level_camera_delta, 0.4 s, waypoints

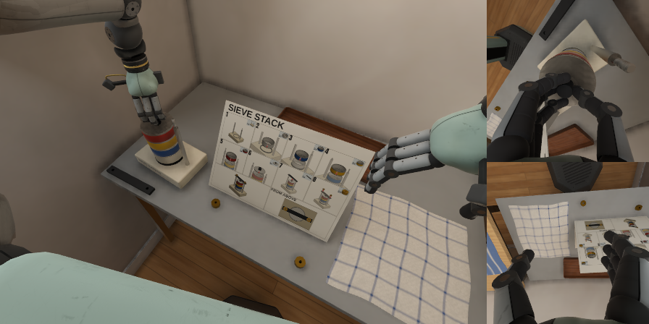R 263 295 170, 0 100 1, -88 0 47, 112, tips 0 -65 145, 23 64 147, 0 64 147, -23 64 147. L -267 466 530, 3 99 -12, -20 12 97, 20, tips 0 15 144, 23 -5 143, 0 -22 148, -23 -4 144. Base. Camera 689, 0 80 61, 100 0 0

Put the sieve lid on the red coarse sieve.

R500500500500500500501t500500500i500500500m500500500r500500500 L500498500506500501504t500502500i500498500m500499500r500498500 B500500500
